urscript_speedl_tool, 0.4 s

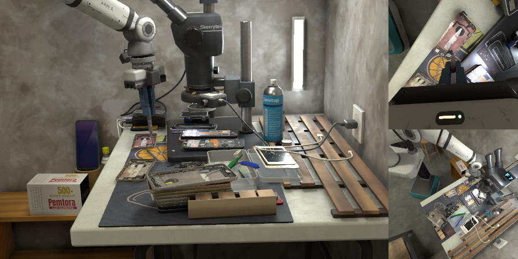R -137 351 1478, 6 100 0, 70 -4 72, 10. Camera 450, -1 27 96, 100 4 0

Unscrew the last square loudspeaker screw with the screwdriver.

speedl(in_tool([0.001, -0.002, -0.023, -0.01, 0.00, 0.88]), a=5)
rq_move(254)
